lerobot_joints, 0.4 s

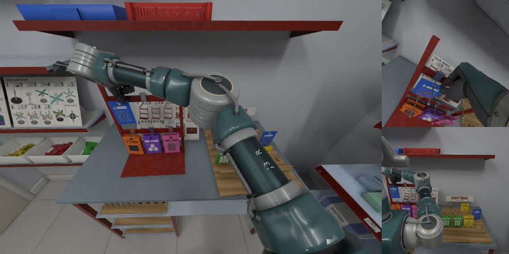R joints 108 -8 -88 57 59 -82 77, 670 190 381, 21 4 -98, 97 -17 20, 0, tips 15 39 125, 17 51 126, 7 44 64, -10 42 58, -22 41 52. Torso joints 754. Base. Camera 140 -14 627, 77 -12 -63, -16 -99 0
{"j1.pos": 107.9, "j2.pos": -8.0, "j3.pos": -88.5, "j4.pos": 57.1, "j5.pos": 59.3, "j6.pos": -82.1, "j7.pos": 77.2, "grip.pos": 0, "thumb_x.pos": 15.1, "thumb_y.pos": 38.8, "thumb_z.pos": 124.8, "index_x.pos": 16.8, "index_y.pos": 51.4, "index_z.pos": 125.6, "middle_x.pos": 6.6, "middle_y.pos": 44.4, "middle_z.pos": 64.0, "ring_x.pos": -10.5, "ring_y.pos": 42.3, "ring_z.pos": 57.6, "little_x.pos": -21.9, "little_y.pos": 41.2, "little_z.pos": 52.3, "t1.pos": 753.5, "forward.pos": 0.0, "left.pos": 0.0, "turn_left.pos": 0.0}

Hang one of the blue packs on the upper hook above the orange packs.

{"j1.pos": 108.2, "j2.pos": -8.2, "j3.pos": -88.2, "j4.pos": 56.6, "j5.pos": 59.5, "j6.pos": -82.2, "j7.pos": 76.7, "grip.pos": 0, "thumb_x.pos": 14.7, "thumb_y.pos": 35.6, "thumb_z.pos": 125.1, "index_x.pos": 15.8, "index_y.pos": 54.5, "index_z.pos": 126.3, "middle_x.pos": 6.6, "middle_y.pos": 44.5, "middle_z.pos": 64.0, "ring_x.pos": -10.6, "ring_y.pos": 42.5, "ring_z.pos": 57.5, "little_x.pos": -21.3, "little_y.pos": 40.4, "little_z.pos": 52.9, "t1.pos": 753.6, "forward.pos": 0.1, "left.pos": -0.1, "turn_left.pos": 0.0}
